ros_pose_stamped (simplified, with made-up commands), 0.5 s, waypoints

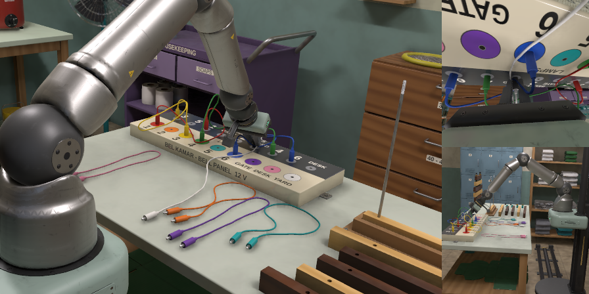R 747 162 62, 64 20 -74, -31 95 -1, 11. Camera -323 -643 573, 70 60 -37, 67 -74 6
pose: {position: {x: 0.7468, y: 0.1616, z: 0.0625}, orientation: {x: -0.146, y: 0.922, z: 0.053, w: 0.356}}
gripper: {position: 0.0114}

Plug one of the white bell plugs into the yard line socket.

pose: {position: {x: 0.7468, y: 0.1616, z: 0.0625}, orientation: {x: -0.146, y: 0.923, z: 0.053, w: 0.353}}
gripper: {position: 0.0264}
